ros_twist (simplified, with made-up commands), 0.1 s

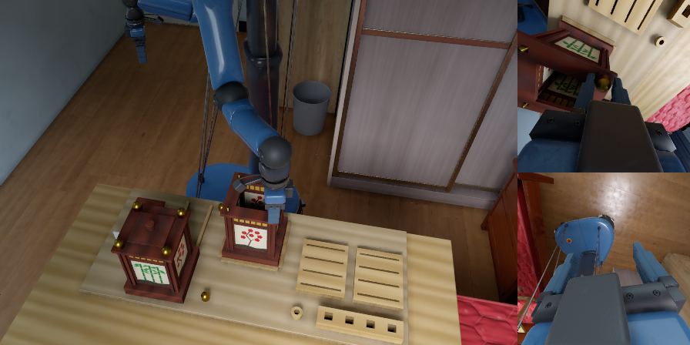R 310 -225 984, 1 0 -100, 0 -100 0, 94. L 5 675 1002, 0 0 -100, 18 98 0, 31. Base. Camera 202 1395 1940, -15 -67 -72, -98 22 0

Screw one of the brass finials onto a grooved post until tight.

right_twist: {linear: {x: 0.000, y: 0.000, z: 0.000}, angular: {x: 0.00, y: 0.00, z: 0.00}}
right_gripper: {position: 0.094}
left_twist: {linear: {x: 0.000, y: 0.000, z: 0.000}, angular: {x: 0.00, y: 0.00, z: 0.07}}
left_gripper: {position: 0.000}
cmd_vel: {linear: {x: 0.000, y: 0.000}, angular: {z: 0.00}}
